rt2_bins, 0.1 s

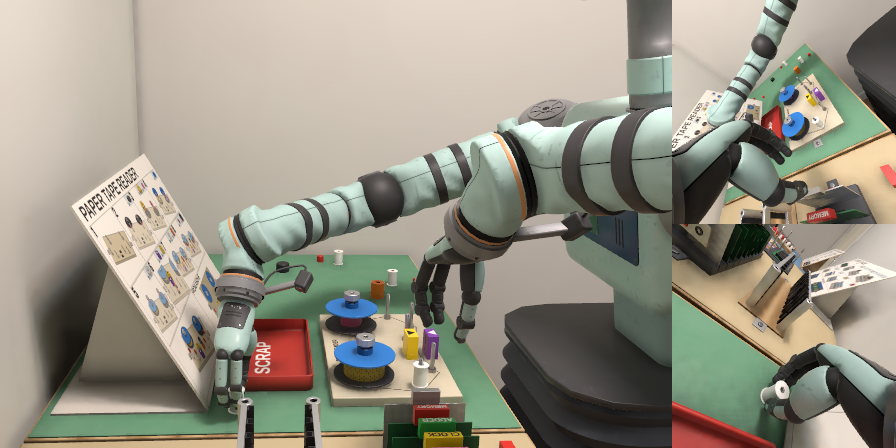R 581 44 23, 0 0 -100, 26 97 0, 17, tips 13 25 104, 20 55 105, 6 54 105. L 352 172 172, 0 0 -100, -35 94 0, 33, tips 13 -17 104, 18 -62 105, 3 -62 105. Base. Camera 530 802 438, -9 -97 -25, -100 8 3

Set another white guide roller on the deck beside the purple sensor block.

0 127 128 129 128 128 128 226 128 129 128 128 126 128 128 127 128 128 128 128 128 128 128 151 128 128 128 128 128 128 128 128 128 128 128 128
